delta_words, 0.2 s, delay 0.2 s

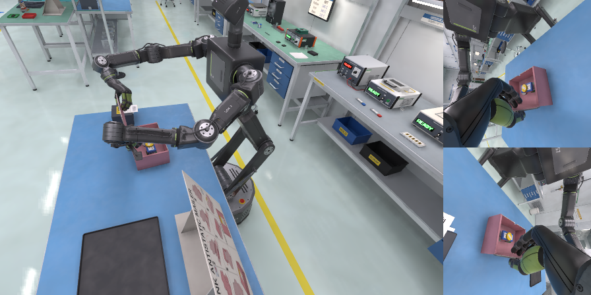R -442 673 988, -4 88 -47, 100 0 -9, 11, tips 15 31 125, 21 56 126, 4 57 126, -12 58 122, -28 60 109. L -314 670 706, -40 88 26, -56 -1 -83, 14, tips 15 -30 125, 21 -61 125, 4 -58 126, -12 -59 122, -27 -62 109. Base. Camera 855, 5 67 74, 100 -8 0

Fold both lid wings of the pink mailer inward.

R right 8 down 1 away 2 tipaway 0 close 11t501514496i499490497m500494499r500495499l500499500 L right 5 away 5 tipaway 0 close 6t501500500i500508500m500507500r500501500l500498500 B500500500
